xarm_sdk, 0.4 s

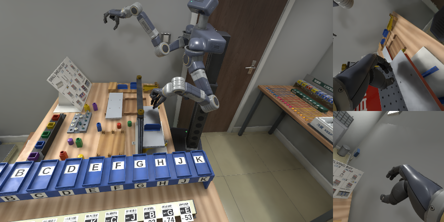R 673 -51 1353, 47 -24 -85, 85 -13 51, 56, tips 15 11 124, 23 82 125, 6 82 125, -10 40 66, -22 40 59. L 289 441 1046, 48 16 -86, -26 97 3, 18, tips 15 -30 125, 23 -63 125, 6 -63 125, -10 -40 66, -21 -39 59. Base. Camera 236 1217 1610, -2 -79 -61, -99 -5 10
right.set_servo_cartesian([672.7, -51.2, 1352.8, 149.1, 8.2, 76.7])
right.set_gripper_position(492)
right.move_thumb(15.0, 11.3, 124.3)
right.move_index(23.2, 81.8, 125.3)
right.move_middle(6.4, 82.1, 125.0)
right.move_ring(-9.8, 39.8, 66.0)
right.move_little(-21.7, 39.6, 59.3)
left.set_servo_cartesian([289.2, 441.5, 1046.2, 178.0, 30.3, -166.0])
left.set_gripper_position(157)
left.move_thumb(14.8, -30.1, 124.6)
left.move_index(23.4, -62.7, 125.1)
left.move_middle(6.1, -63.1, 124.8)
left.move_ring(-9.7, -39.9, 66.1)
left.move_little(-21.5, -39.0, 59.4)
base.move(0.0, 0.0, 0.0)

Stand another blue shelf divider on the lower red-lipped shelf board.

right.set_servo_cartesian([672.6, -50.8, 1352.8, 149.1, 8.2, 76.7])
right.set_gripper_position(494)
right.move_thumb(15.6, 11.1, 124.0)
right.move_index(23.2, 82.0, 125.3)
right.move_middle(6.3, 81.4, 125.1)
right.move_ring(-9.8, 39.7, 66.0)
right.move_little(-21.6, 39.6, 59.3)
left.set_servo_cartesian([317.9, 346.5, 1026.4, 180.4, 32.4, -164.2])
left.set_gripper_position(154)
left.move_thumb(15.0, -30.2, 124.6)
left.move_index(23.4, -62.8, 125.1)
left.move_ring(-9.7, -39.9, 66.3)
left.move_little(-21.0, -38.3, 58.7)
